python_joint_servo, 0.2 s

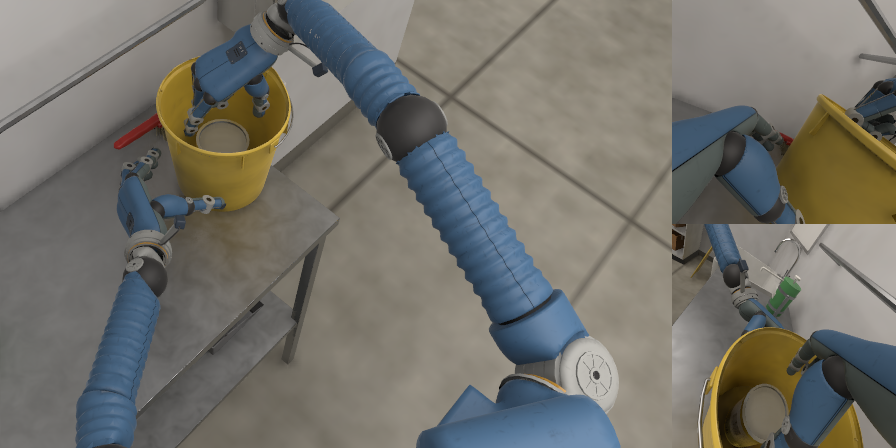R joints 114 11 -25 43 -121 72 73, 873 -439 215, 9 -5 -99, 41 91 0, 90, tips 26 -4 198, 26 154 200, 11 70 119, -19 65 107. L joints 74 -1 83 52 20 9 -43, 874 -314 107, 6 -91 -42, -100 -6 0, 154, tips 27 17 196, 37 -167 198, 7 -168 200, -22 -169 194. Torso joints 316. Camera 161 358 1480, 24 -50 -83, -77 -62 15
right.servo_j([1.984, 0.198, -0.439, 0.745, -2.118, 1.265, 1.281])
right.gripper.move(0.090)
right.move_thumb(0.026, -0.004, 0.198)
right.move_index(0.026, 0.154, 0.200)
right.move_middle(0.011, 0.070, 0.119)
right.move_ring(-0.019, 0.065, 0.107)
left.servo_j([1.287, -0.017, 1.453, 0.902, 0.348, 0.156, -0.742])
left.gripper.move(0.154)
left.move_thumb(0.027, 0.017, 0.196)
left.move_index(0.037, -0.167, 0.198)
left.move_middle(0.007, -0.168, 0.200)
left.move_ring(-0.022, -0.169, 0.194)
torso.move(0.316)

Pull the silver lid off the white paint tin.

right.servo_j([1.927, 0.216, -0.396, 0.745, -2.116, 1.209, 1.236])
right.gripper.move(0.091)
right.move_thumb(0.026, -0.005, 0.198)
right.move_middle(0.011, 0.070, 0.120)
right.move_ring(-0.019, 0.064, 0.107)
left.servo_j([1.278, -0.058, 1.458, 0.854, 0.341, 0.157, -0.742])
left.move_thumb(0.026, 0.017, 0.196)
left.move_index(0.037, -0.167, 0.199)
